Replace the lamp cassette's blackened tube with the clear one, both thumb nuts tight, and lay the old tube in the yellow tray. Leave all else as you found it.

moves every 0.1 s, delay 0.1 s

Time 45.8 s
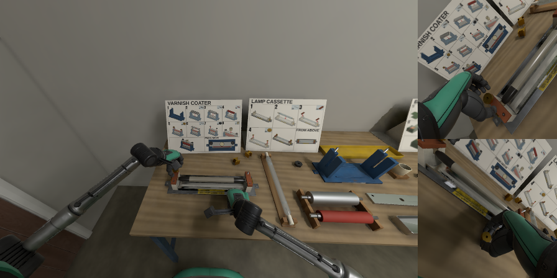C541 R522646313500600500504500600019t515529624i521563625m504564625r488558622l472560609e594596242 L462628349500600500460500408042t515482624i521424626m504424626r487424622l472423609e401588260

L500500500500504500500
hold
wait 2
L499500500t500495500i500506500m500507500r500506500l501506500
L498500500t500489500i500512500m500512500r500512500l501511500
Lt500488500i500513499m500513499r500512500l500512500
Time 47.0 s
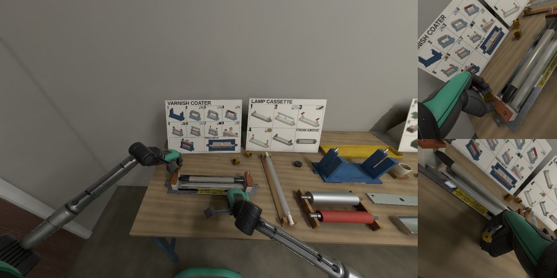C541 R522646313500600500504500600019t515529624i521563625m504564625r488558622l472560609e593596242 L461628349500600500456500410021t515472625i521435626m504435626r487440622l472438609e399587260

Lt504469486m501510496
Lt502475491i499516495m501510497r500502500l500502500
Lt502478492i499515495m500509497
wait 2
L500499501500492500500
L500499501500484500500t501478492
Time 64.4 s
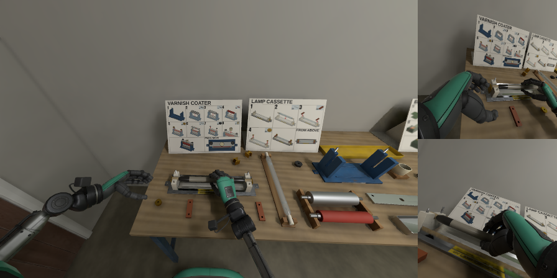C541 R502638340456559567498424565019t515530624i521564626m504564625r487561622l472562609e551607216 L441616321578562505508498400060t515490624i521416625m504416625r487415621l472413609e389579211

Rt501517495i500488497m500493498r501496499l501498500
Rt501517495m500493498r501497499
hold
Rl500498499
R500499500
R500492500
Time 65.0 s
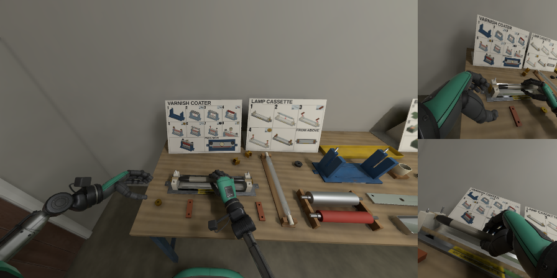C541 R502638340456559567498424565017t515530624i522563626m504562626r488560622l472561610e551607216 L441616321578562505508498400060t515490624i521416625m504416625r487415621l472413609e389579211

R500482500
R500469499500500500500
R502461500
R511457501500501500500
R523457503499503501500
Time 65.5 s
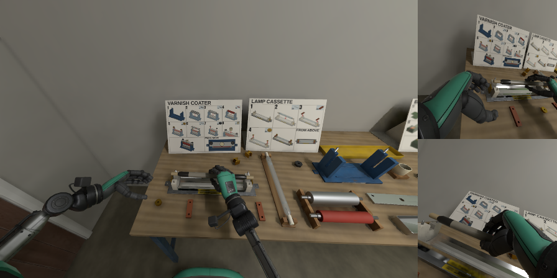C541 R502627340456560567498425566017t515530624i522562626m504562625r488559622l472560609e556607216 L441616321578562505508498400060t515490624i521416625m504416625r487415621l472413609e390579211

R535463505499504501500
R543470507499505501500
R547474507499505501500m500496498l501500500e538492504
R547475507499505501500
R547476507499505501500
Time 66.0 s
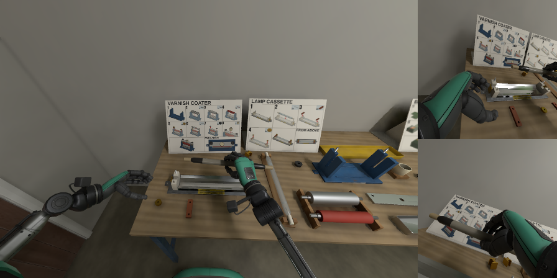C541 R520610342460561569504426567017t515530624i522562626m504562625r488559622l472560609e573605217 L441616321578562505508498400060t515490624i521416625m504416625r487415621l472413609e389579211

R545478506498506501500
R541479505499505501500
R535482505499504500500t501519494l500501500
R527486504499503500500
R520489503499503500500
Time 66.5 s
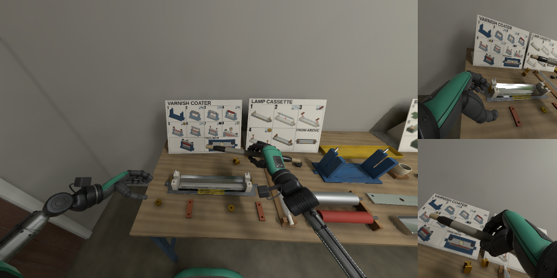C541 R542599346465562570510428568017t515530624i522562626m504562625r488559622l473560609e589599218 L441616321578562505508498400060t515490624i521416625m504416625r487415621l472413609e389579211

R511494502
R504498501
hold
hold
hold
B499497501
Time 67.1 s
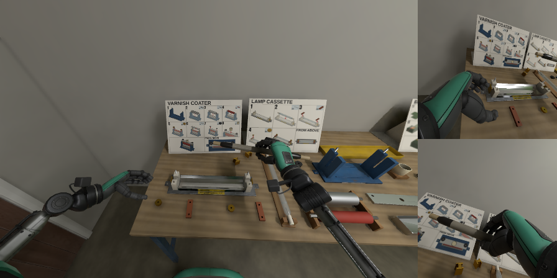C541 R547597347467562571512428569017t515530624i522562626m504562625r488559622l473561609e592597219 L441616321578562505508498400060t515490624i521416625m504416625r487415621l472413609e390579211

B498493503
B497489504
B496485505
B495481506
B494478508
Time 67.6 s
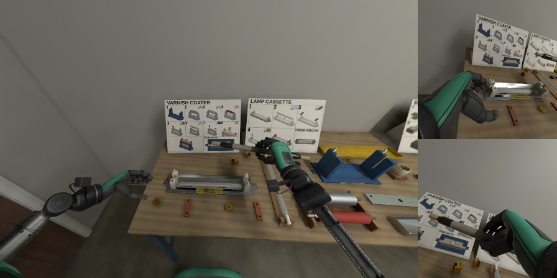C541 R547597347467562571512428569017t515530624i522562626m504562625r488559622l473561609e594597219 L441617321578562505508497400060t515490624i521416625m504416625r487415621l472413609e391579211

B493475509
B492471511
B491468512
B490465513
B489462513
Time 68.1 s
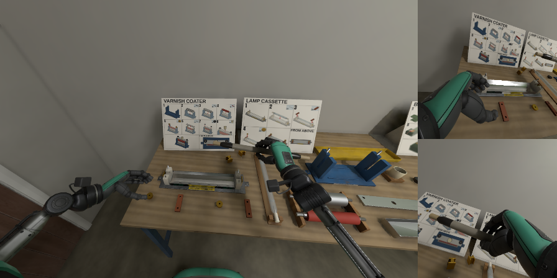C541 R547597347467562571512428569017t515530624i522562626m504562625r488559622l473561609e593597219 L441617321578562505508497400060t515490624i521416625m504416625r487415621l472413609e390579211

B489458515
B488456516
B487454517
B487452517
B487449518
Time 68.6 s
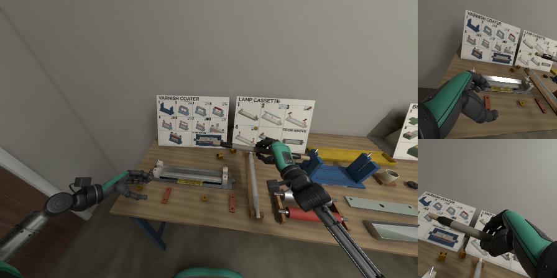C541 R547597347467562571512428569017t515530624i522562626m504562625r488559622l473561609e595597218 L441617321578562505508497400060t515490624i521416625m504416625r487415621l472413609e392579210

B486447519
Rt500519494m501496499r500499500 B485446519
B485445520
B485444520
B485443520
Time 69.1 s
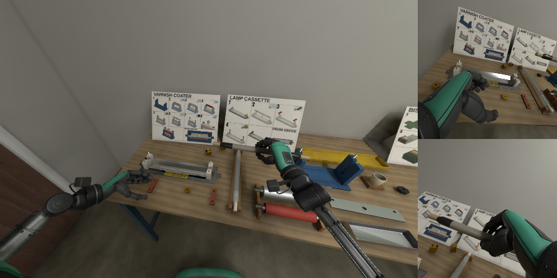C541 R547597347467562571512428569017t515530624i522562626m504562626r488560622l473561609e592597219 L441616321578562505508498400060t515490624i521416625m504416625r487415621l472413609e389579211

B485443520
B485443521
B485442521
B485442521
B485443520
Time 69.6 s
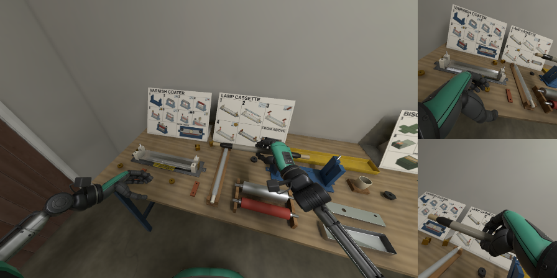C541 R547597347467562571512428569017t515530624i522562626m505562626r488560622l473561609e592597219 L441616321578562505508498400060t515490624i521416625m504416625r487415621l472413609e390579211

B485445520
B485445520
B485447519
B486448518
B487450518
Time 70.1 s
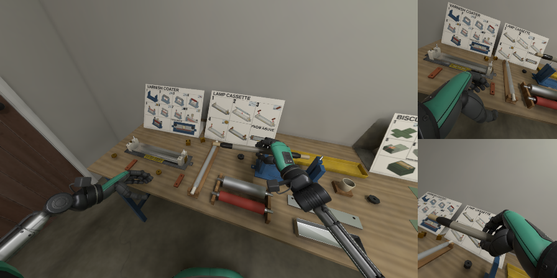C541 R547597347467562571512428569017t515530624i522562626m505562626r488560622l473561609e595597219 L441616321578562505508498400060t515490624i521416625m504416625r487415621l472413609e392579210

B487452518
B487454517
B488457515
B489459514
B490462513
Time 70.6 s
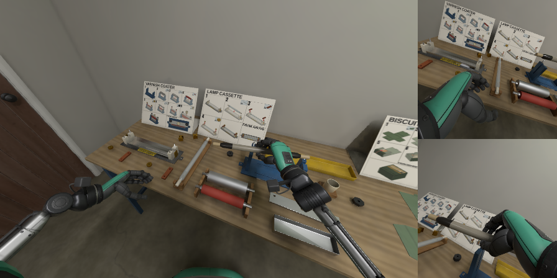C541 R547597347467562571512428569017t515530624i522562626m505562626r488560622l473561609e594597219 L441616321578562505508498400060t515490624i521416625m504416625r487415621l472413609e391579210

B491465513
B491469512
B492472510
B493475509
B494479508
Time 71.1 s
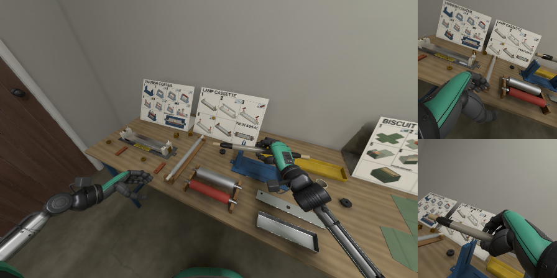C541 R547597347467562571512428569017t515530624i522562626m505562626r488560622l473561609e592597219 L441616321578562505508498400060t515490624i521416625m504416625r487415621l472413609e389579211

B495482506
B496486505
L499500501 B497490504
B498494502
hold
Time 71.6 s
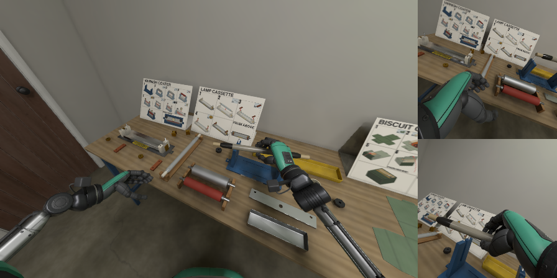C541 R547597347467562571512428569017t515530624i522562626m505562626r488560622l473561609e592597219 L441616321578562505508498400060t515490624i521416625m504416625r487415621l472413609e389579212

hold
R501499501t501519493r500498499l501500500
R507498504498501501500
R517496507495503502500
R528494512492504503500
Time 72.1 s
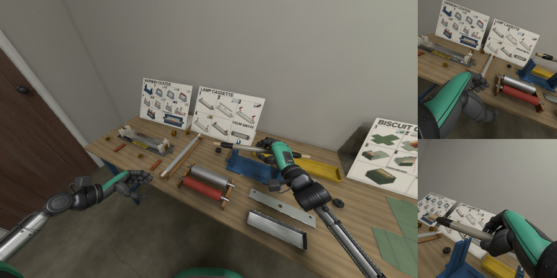C541 R549596347467563570513429569017t515530624i522563626m505562626r488560622l473562609e593597219 L441617321578562505508497400060t515490624i521416625m504416625r487415621l472413609e390579211

R536492516490505504500
R542492520488506505500
R545493521487506506500
R547495521486505505500
R548498520486504505500
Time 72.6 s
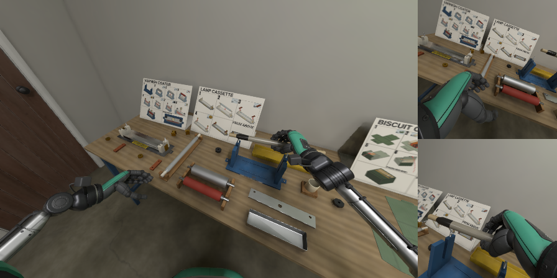C541 R567594355468572561524444579017t515531624i522563626m505562626r488560622l474562609e608586229 L441616321578562505508498400060t515490624i521416625m504416625r487415621l472413609e389579212

R548504519486503505500
R547510518486503506500
R544518517487503506500
R540526515489503505500
R535534513490502504500t502518494i499489496m499495498
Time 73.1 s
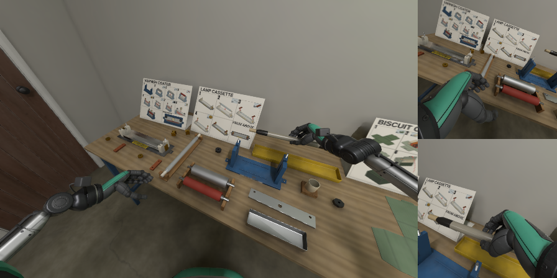C541 R592600365463583542534470589017t515531624i522563626m505562626r488560622l474562609e620566241 L441616321578562505508498400060t515490624i521416625m504416625r487415621l472413609e389579212

R531538512491502503500
R527540511492502503500
R524541509493502503500l499500500
R519538507494502502500
R514533505495502501500
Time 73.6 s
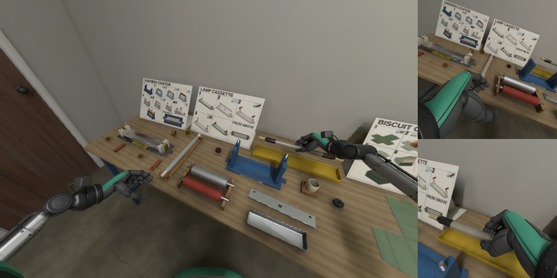C541 R607620370458586531538486591017t515531624i521563626m503562626r488559622l473562609e615571250 L441616321578562505508498400060t515490624i521416625m504416625r487415621l472413609e389579211

R508526503
R504520501
R502511500
hold
hold
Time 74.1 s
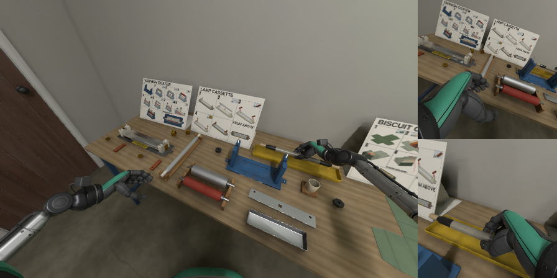C541 R610630371458586528539489591017t515531624i521563626m503562626r488559622l473562609e612575253 L441616321578562505508497400060t515490624i521416625m504416625r487415621l472413609e389579211

R500499500499500500500
hold
hold
R503506503
R507512507
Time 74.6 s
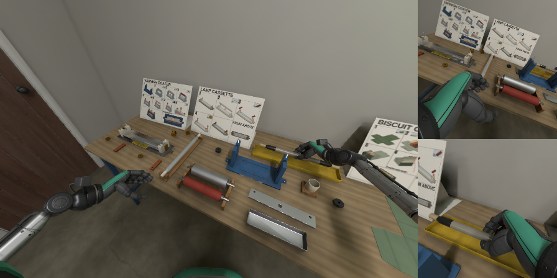C541 R610631371458587528539490591017t515531624i521563626m503562626r488559622l473562609e611575254 L441616321578562505508498400060t515490624i521416625m504416625r487415621l472413609e389579212

R507517508501499500500
R506518507
R504520504t500518494
R502519501
R500516500
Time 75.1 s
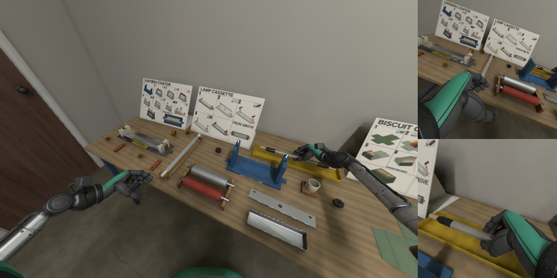C541 R613639374458586528538489592017t515531624i521563626m503562626r488559622l473562609e606579259 L441616321578562505508497400060t515490624i521416625m504416625r487415621l472413609e389579211

R500511500
R500505500
hold
hold
R500500500
hold
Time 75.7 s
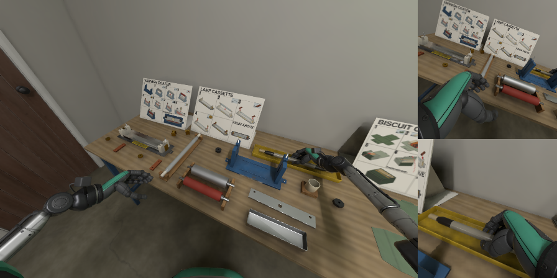C541 R613644374458586528538489592017t515531624i521563626m503562626r488560622l473562609e603581261 L441616321578562505508498400060t515490624i521416625m504416625r487415621l472413609e389579212

R500502500
R500503500
R500505500
R500499500
R500499499
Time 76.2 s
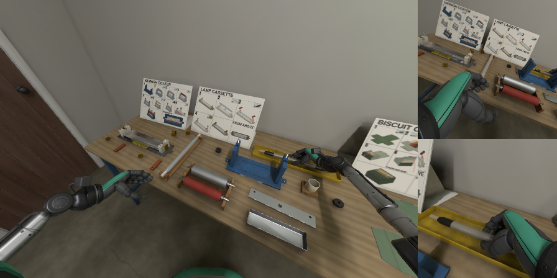C541 R614644374458586528539488592017t515531624i521563626m503562625r488559621l473562609e603581262 L441616321578562505508498400060t515490624i521416625m504416625r487415621l472413609e390579212

hold
hold
hold
hold
R500499500t500511497i499493498m501497499r500499500
Rt500502500i500499500m500499500
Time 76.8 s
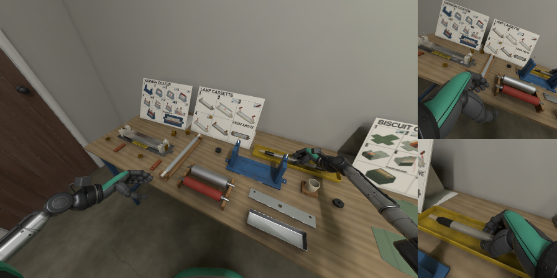C541 R613644374458586528538489592017t515531624i521563626m503562625r488560622l473562609e603581261 L441616321578562505508498400060t515490624i521416625m504416625r487415621l472413609e389579212

R500498500t500499500i500501500m500501500r500501500l500501500
R500495500t500499500i500502500m500502500r500502500l500502500
R500485500t500499500i500502500m500503500r500503500l500503500
R500473499500500501500t500498500i500503500m500503500r500503500l500503500
R498461497502501501500t500493500i500507500m500508500r500510500l500510500
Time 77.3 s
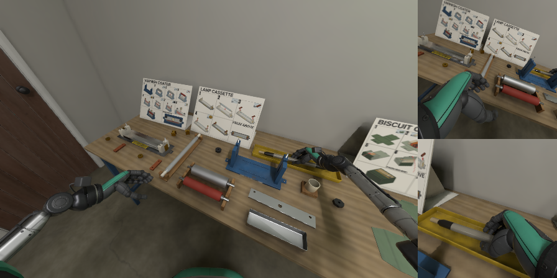C541 R613642374458586528538489592022t514528624i521565626m504564626r487562622l473563609e605580260 L441616321578562505508497400060t515490624i521416625m504416625r487415621l472413609e389579211

R495455493504502502500i500507500r500511500l500510500
R491452489508503503500
R487452485511505504500t501498500r500503500
R483454482512506505500
R480454481513505505500l500501500
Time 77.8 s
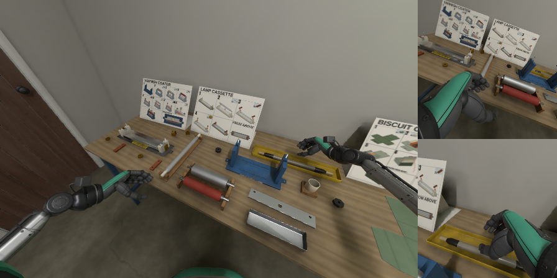C541 R610620371457582539544481588036t514521624i521572626m504572626r487573622l473574609e615573247 L441616321578562505508497400060t515490624i521416625m504416625r487415621l472413609e389579212

R480455482513505505500
R481457483513505505500
R485462485512505505500
R488468487510504504500
R491475490508504503500
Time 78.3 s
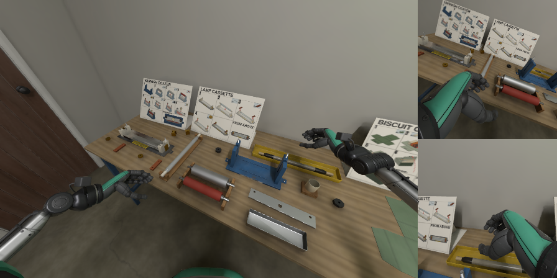C541 R600597363456567560554466577037t515521624i521572626m504572626r487573622l473575609e616576231 L441616321578562505508498400060t515490624i521416625m504416625r487415621l472413609e389579212

R494481492506503502500
R497490495
hold
hold
hold
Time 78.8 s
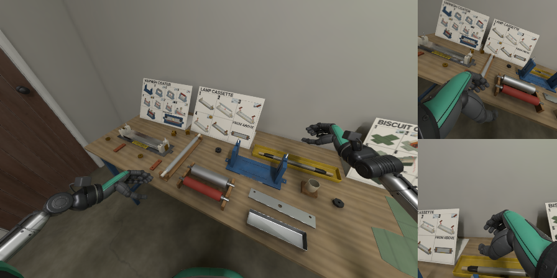C541 R598588360457560567558462572037t515521624i521572626m504572626r487573622l473575609e611582227 L441616321578562505508498400060t515490624i521416625m504416625r487415621l472413609e389579212

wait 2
R500499500 B501503499
B502509497
B504515494
R497499501 B507522492
B509528490
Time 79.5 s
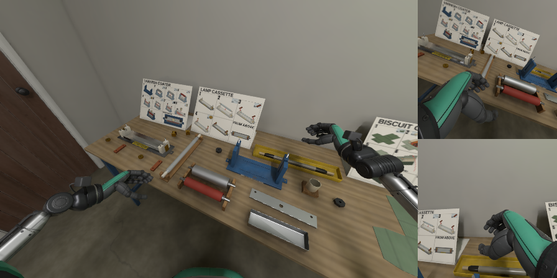C541 R597588360456560567558462572037t515521624i521572626m504572626r487573622l473575609e610582227 L441616321578562505508498400060t515490624i521416625m504416625r487415621l472413609e388579212

B510535487
B512540485
B514546483
B516550482
B517555479
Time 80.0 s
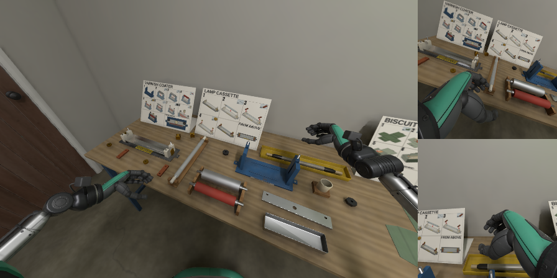C541 R598588360457560567558462572037t515521624i521572626m504572626r487573622l473575609e610582227 L441616321578562505508498400060t515490624i521416625m504416625r487415621l472413609e389579212

B518559478
B519564476
B521567475
B522570474
B522571474
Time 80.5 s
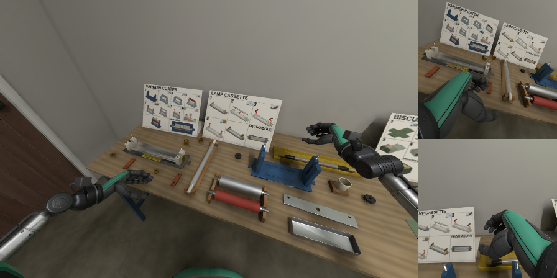C541 R598588360457560567558462572037t515521624i521572626m504572626r487573622l473575609e611582227 L441616321578562505508498400060t515490624i521416625m504416625r487415621l472413609e389579212

B523573473
B524574472
B524575472
B523574473
B523574473
